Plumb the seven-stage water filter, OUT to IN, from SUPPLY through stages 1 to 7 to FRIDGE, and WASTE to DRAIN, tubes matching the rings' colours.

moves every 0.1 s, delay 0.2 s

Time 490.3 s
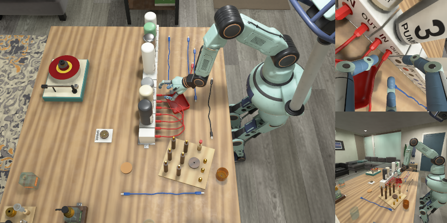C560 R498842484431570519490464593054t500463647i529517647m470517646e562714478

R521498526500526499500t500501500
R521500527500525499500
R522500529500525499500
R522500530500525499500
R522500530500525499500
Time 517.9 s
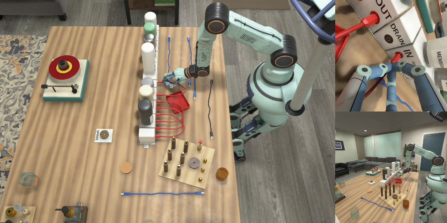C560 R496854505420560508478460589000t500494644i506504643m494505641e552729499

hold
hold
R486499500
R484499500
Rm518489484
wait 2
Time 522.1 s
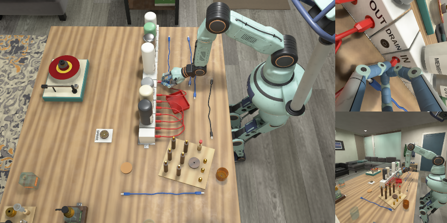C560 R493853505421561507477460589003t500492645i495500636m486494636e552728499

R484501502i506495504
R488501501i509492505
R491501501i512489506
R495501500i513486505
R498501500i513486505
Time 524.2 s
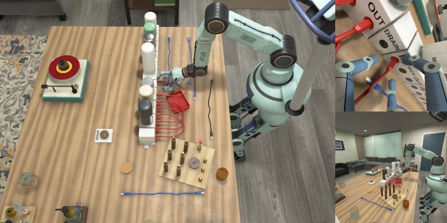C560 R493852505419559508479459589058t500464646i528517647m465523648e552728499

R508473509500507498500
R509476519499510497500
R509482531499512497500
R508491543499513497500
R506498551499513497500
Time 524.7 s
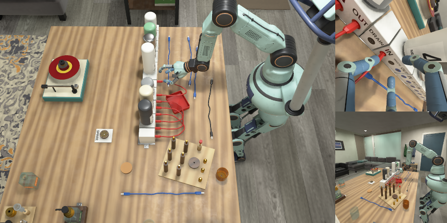C560 R496841510422561516487460591052t500466646i529517647m470517647e560716498

R506502555499514497500
R506503555499514497500
R506503555499513497500
R506503554499513497500
R506502555499514497500
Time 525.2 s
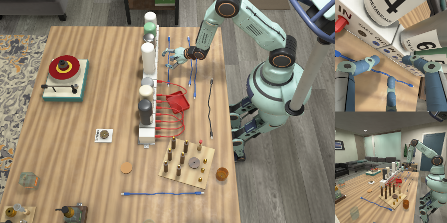C560 R500839537432566532508463592052t500466646i529517647m470517647e564713508

R506502553499514498500
R506503553499513498500
R506505552498513497500
R504510543498514497500
R501515532498513498500
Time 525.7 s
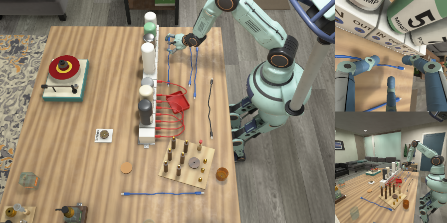C560 R504841567445570545528464589052t500466646i529517647m470517647e566716521

R498519521498512498500
R497520512499510499500
R498515504499506499500
R499509502500504499500
R500504501500502500500
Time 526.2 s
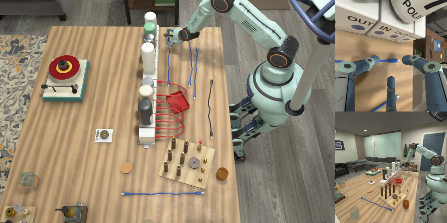C560 R505850583459574553547467582052t500466646i529517647m470517647e562725527

hold
hold
hold
R498503502t500505500i495497500m505497500
R497506504
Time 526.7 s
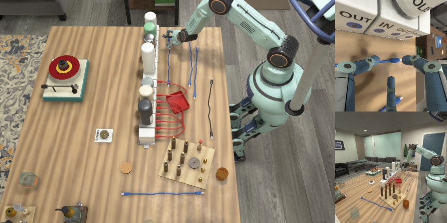C560 R504852583461574554549467580052t500466646i529517647m470517647e561727527

R496510507500501500500m505497500
R494512509t500505500i495497499m505497499
R495514507i495497500m505497500
R497512505t500504500m505497500
R498509503t500504500i496498500m504497500
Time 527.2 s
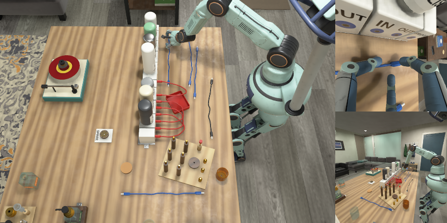C560 R502857587462574555550467580039t500472646i523513647m476514647e560732529

R499506502t500504500i495497500m505497500
R500505500500501500500t500504500i495497500m505497500
R500504500t500504501i496497500m505497500
R500505500t500503501i495497500m505497500
Rt500503501i495497500m505497500
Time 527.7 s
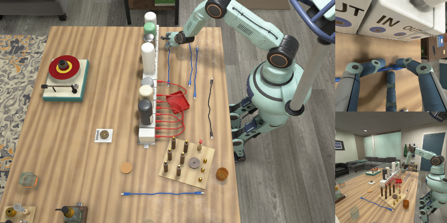C560 R502861588462574555551467580023t500479646i516509647m483510647e558736530

R501504501t500503501i495497500m505497500
Rt500503501i495497500m505497500
Rt500503501i495497500m505497500
Rt500503501i495497500m505496499
Rt500503501i495497500m506495499
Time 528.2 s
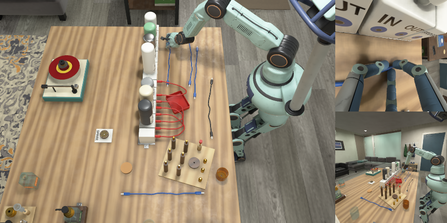C560 R502861588462574555551467580009t500487646i510506647m490507648e558737530

R500502501t500504501i494497500m506495499
R500498501t500504500i494497499m507494498
R500493501t500501499i496498498m504495497
R500485500t500517491i478488484m523484483
R500478499t500528481i466481468m536477467
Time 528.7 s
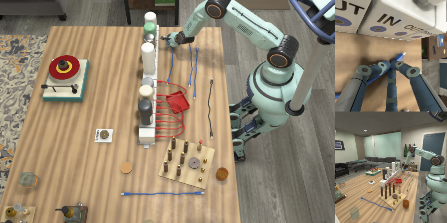C560 R502861588462574555551467580002t500490648i506503649m492507650e558736530

R501474499t500523486i471484476m530481475
R500472500t500519489i476486480m527483479
R500476501
R500482500
R500490500
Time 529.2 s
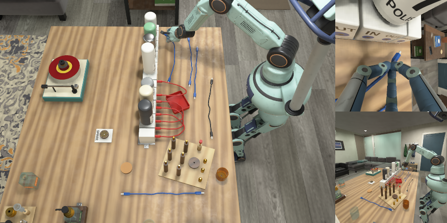C560 R501848588462574555551467580000t500491646i504502647m494505648e562727528

hold
hold
hold
hold
Rt500509495i490495492m511492491
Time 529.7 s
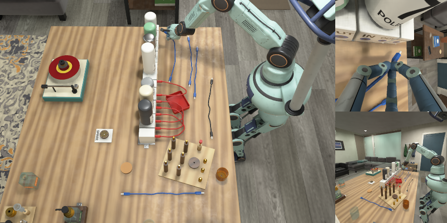C560 R502844588462574555551467580000t500491646i504502647m494505648e564723527

Rt500514491i498499496m510493492
hold
Ri496497495m511491491
Ri494496493m512490490
Ri493495493
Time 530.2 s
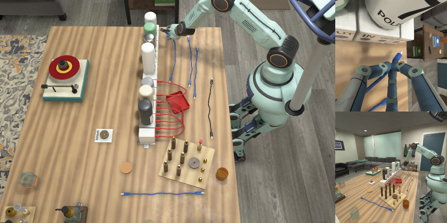C560 R502844588462574555551467580000t500493645i505504646m493507647e564723527

Rm513489489
Rm513488489
hold
Rm514488488
hold
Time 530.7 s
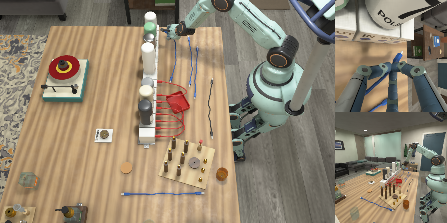C560 R502844588462574555551467580000t500494645i505504644m493508646e564723527

hold
Rm514487488
hold
R503497499501498500500
R506493497502495501500
R512485494503490502500
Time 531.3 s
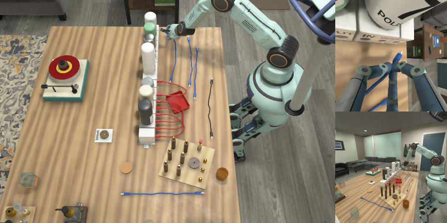C560 R502844588462574555551467580000t500494644i505504644m493509646e564723527

R518479490504486503500
R524472488504482504500
R527468485505478505500
R529467484505477506500
R530466484504476506500
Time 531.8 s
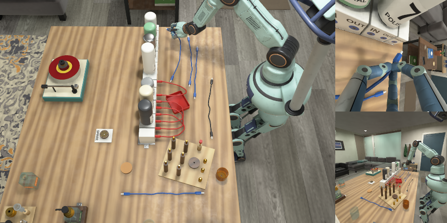C560 R509835584448569550535463586000t500494644i505504644m493509646e572713527

R530465485503476507500
R530465485503475507500
R529466485503476507500
R529465485502476508500
R528466486501476508500
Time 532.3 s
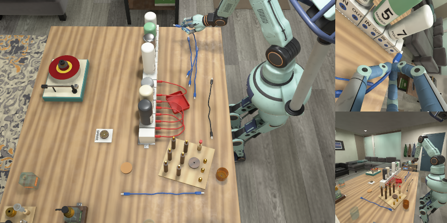C560 R524816575423558526501459591000t500494644i505504643m493509646e590699529

R529465487500475508500
R529465487500476508500
R528465487499476508500
R521470488499476506500
R513476490500477503500
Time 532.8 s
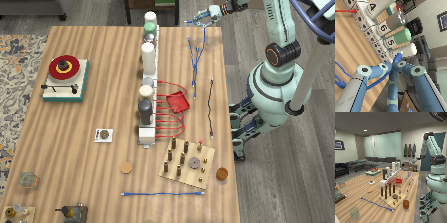C560 R539796565411545490468455584000t500494644i505504643m493509646e606692530

R499485491502478498500
R483496493504481493500
R469506495506483489500
R460513496509484487500
R459520493509489489500
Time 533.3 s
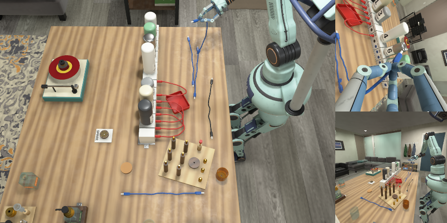C560 R543786558422545456438455564000t500494644i505504643m493509646e608691531

R463525489506495493500
R471531484501504499500
R477537480498512504500
R482542476496517508500
R484545473495521509500
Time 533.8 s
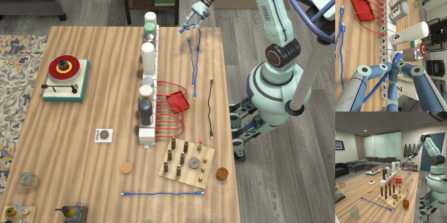C560 R524798553438561451423460549000t500494644i505504643m493509646e595697531

R484546474497522507500
R484545474499522503500
R484546473500522499500
R485544474501521496500
R486543476501520494500
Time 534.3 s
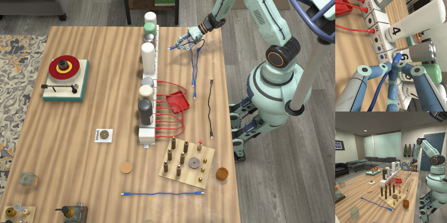C560 R513821539418550473449457575000t500494644i505504643m493509646e581707532

R487542478501519493500
R489538483501514495500
R492532489501509497500
R495525495500505498500
R497519498
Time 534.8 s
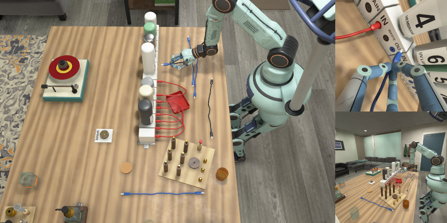C560 R506844528419558501472459587000t500494644i505504643m493509646e562721520

R499513499
R499507500
hold
R500501500
hold
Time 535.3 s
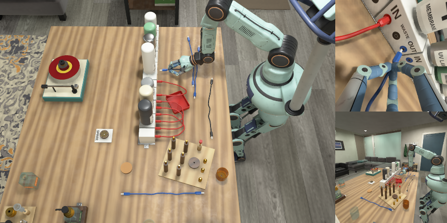C560 R504854526420560505475460588000t500494644i505504643m493509646e557729519

hold
hold
hold
hold
hold
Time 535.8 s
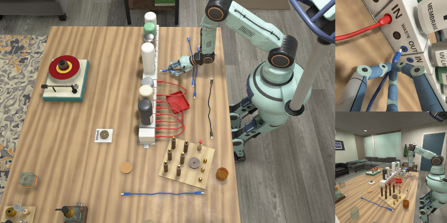C560 R504854526420560505475460588000t500494644i505504643m493509646e556729519

R499500500500503499500
R499499500500507499500
R499499499499508499500
R499499499499507499500
hold
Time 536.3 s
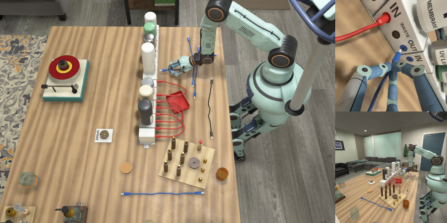C560 R504854526421560509479460589000t500494644i505504643m493509646e556729517

hold
hold
R499500499
R498499499501500501500
R498498499501500502500
R498499498500500502500
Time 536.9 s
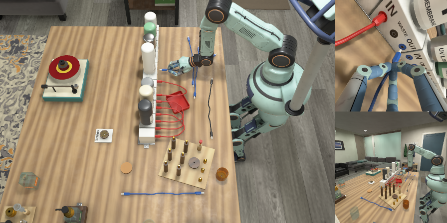C560 R503854526422561513484461591000t500494644i505504643m493509646e556728514

R497500499
R496501501
R495502502
R495503503
R495501502
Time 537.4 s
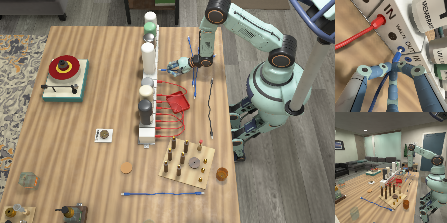C560 R502853526421559513485460590000t500494644i505504643m493509646e555729514

R495499500
R495498499
R494499499
R493500499
R491500500501499501500
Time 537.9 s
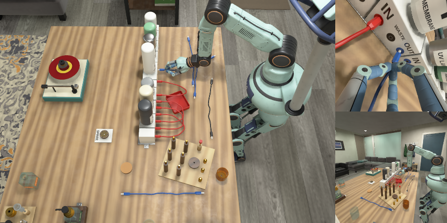C560 R500854526421559513485460590000t500494644i505504643m493509646e555729513

R490499500
R491500500m515487487
R490499500
R488500500
R487500500
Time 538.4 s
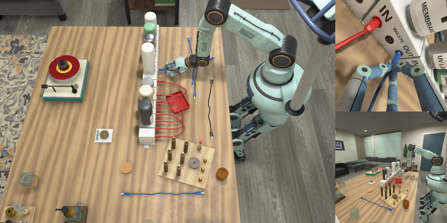C560 R498854526421559513485459590000t500494644i505504643m493509646e554729513

R486500500500500501500m516487487
R485499500
R484499500m517487486
R483499500m518487486
R484500500m519488486
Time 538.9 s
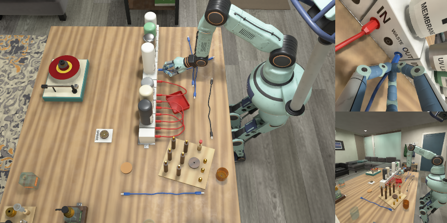C560 R496854526421560514485460590000t500494644i504504642m491507644e554730512

R483500501m519488485
R481500501500500501500
R499502500500500500500i493491495m520489485
R500502500i490488493m520490485
Ri493491495
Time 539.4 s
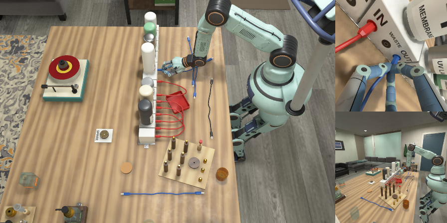C560 R494853526421560514485460590000t500493644i501503640m490504643e554729512

Ri495494496
Ri496495496
R497501499
R499501499
R501501500i496495497
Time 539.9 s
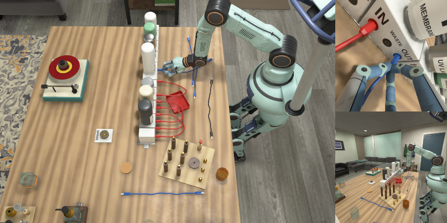C560 R495854526421560514485460590000t500493644i502504642m490504643e554729512

R502501500
R502501499
hold
hold
hold
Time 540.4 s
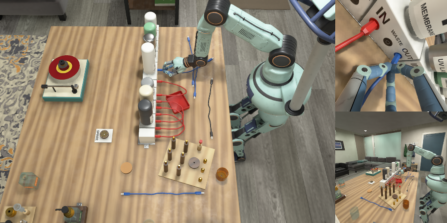C560 R495854526421560514485460590000t500494644i502504642m489505643e554729512

R500500500t500494501i515506505m498502503
Rt500470502i531514505m480513505
R500500499t500464501i532515504m475517504
R499499499t500470500i519510501m473516502
R499498500t500492500i506503500m491505500
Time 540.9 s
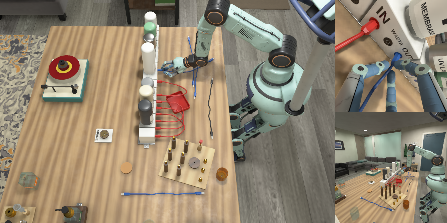C560 R496854526421560514485460590027t500479646i519511646m482510646e554729512

R500497501t500504501i499500500m501499500
R501494501500501500500i498499500m506496500
R502489501500503500500
R504484500500508499500t500502500
R505480500500513499500
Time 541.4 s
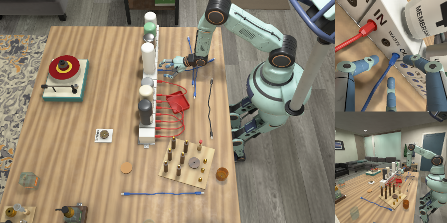C560 R496852526421560514486460590054t500465647i530517647m469518647e555728512

R507477500499519499500
R511478502499523498500
R516483503499524498500
R520489505499525498500
R523494507499525498500
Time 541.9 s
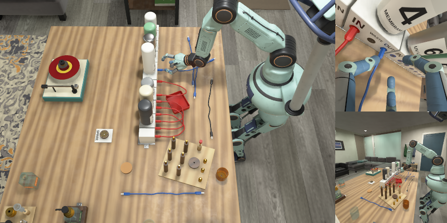C560 R500841528431562537514461591052t500466647i530517647m470517647e560717502

R525497508499525498500
R527500509499525498500
R527500509499524499500
R528500510498525499500
R527500510498525499500
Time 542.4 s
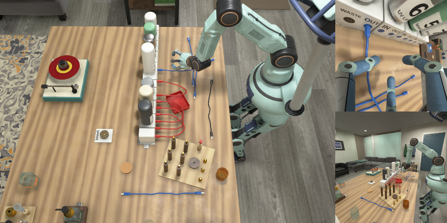C560 R514838532456565562551462577052t500466647i530517647m470517647e562712493

R526500510498525499500
R527500510498525499500
R527499510498525499500
R527499510498525499500
R526499510499525499500
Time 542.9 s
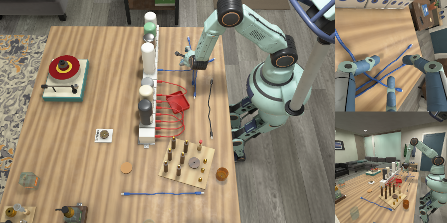C560 R530838538488568572580464548052t500466647i530517647m470517647e563712492

R526500511499525500500
R527500511498524500500
R527499511498525500500
R526500511498525501500
R523502510498524501500
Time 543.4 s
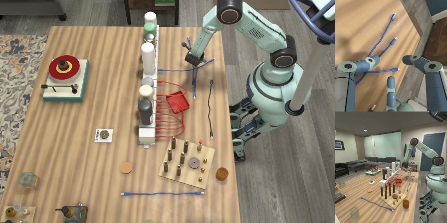C560 R545838543521570568593465508052t500466647i530517647m470517647e563712496

R519506509498524501500
R514510507498524501500
R509513506499525501500
R505515505499524501500
R503515503499520501500
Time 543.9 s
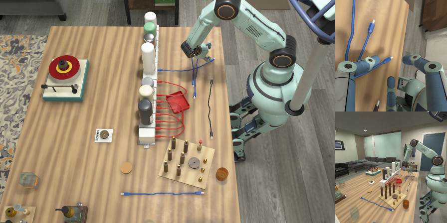C560 R557841547547573549588466467052t500466647i530517647m470517647e562714505

R502513502499517501500
R502509502499512501500
R501505501499506501500
R501502500500502500500
hold
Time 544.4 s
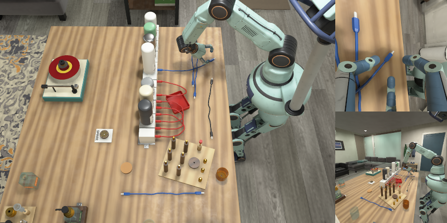C560 R558847548559575531574467441052t500466647i530517647m470517647e559722513

hold
hold
R501505500500498500500t500505500i496498500m505497500
R503510500500496500500
R504515500500494500500t500505500i496498500m505497500
R505519499500493500500t500505500i496498500m505497500
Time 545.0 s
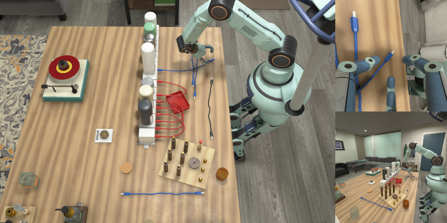C560 R559849548559575532574467441051t500467647i529517647m471517647e558723514

R506520499500493500500t500505500i496498500m505497500
R505518500500495500500t500505500i496497500m505497500
R503514500t500505500i496497500m505497500
R501509500500499500500t500505500i496497500m505497500
R501505500t500505500i496498500m505497500
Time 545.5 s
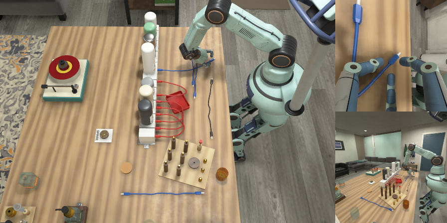C560 R561858548555574538580467450035t500475647i523513647m479512647e555729513

R501504500t500505500i496498500m505497499
R501505500t500504501i496498500m505497500
Rt500503501i496498500m504497500
Rt500502501i496498500m503497500
R501503500t500502501i496498500m504496500
